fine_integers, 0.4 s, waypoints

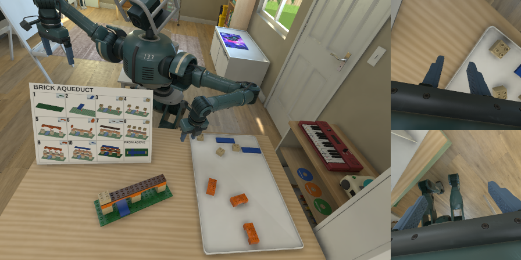R 359 -211 1074, 0 0 -100, 0 -100 0, 110. L 286 382 883, -13 -18 -97, -79 61 -1, 42. Base. Camera 923 599 1526, -72 -22 -66, -42 89 17
35921,-21112,107425,-31410,6,16,11000,28596,38208,88323,12945,-26353,1565,4236,0,0,0

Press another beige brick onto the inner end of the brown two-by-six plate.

35914,-21109,107429,-31416,4,2,11000,18344,40796,85099,6680,-28709,752,4236,2,-2,-1
